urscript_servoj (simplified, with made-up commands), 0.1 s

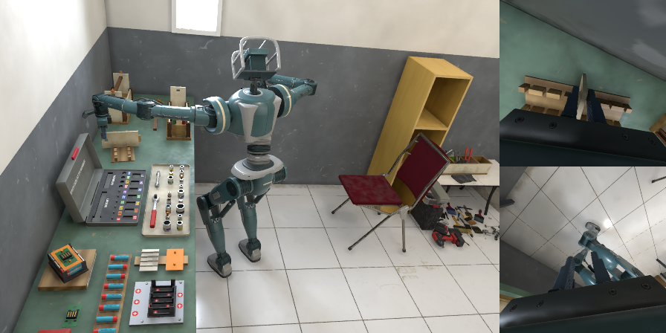R joints 90 79 -89 117 -75 93 94, 337 -326 115, -19 18 -96, -82 -57 6, 31. L joints 100 63 -115 44 105 -82 50, 475 622 83, 0 0 -100, 94 -33 0, 16. Torso joints 337. Base. Camera -1316 1152 1143, 62 -55 -56, -60 -79 11
right: servoj([1.5647, 1.3837, -1.5521, 2.0372, -1.3021, 1.6283, 1.6362])
right: rq_move(182)
left: servoj([1.7393, 1.1029, -2.0149, 0.7732, 1.8336, -1.4259, 0.8661])
left: rq_move(218)
set_torso([0.337])
set_base([0.000, 0.000, 0.0000])

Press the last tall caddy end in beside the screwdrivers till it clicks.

left: servoj([1.7386, 1.1039, -2.0143, 0.7716, 1.8338, -1.4261, 0.8635])
left: rq_move(255)
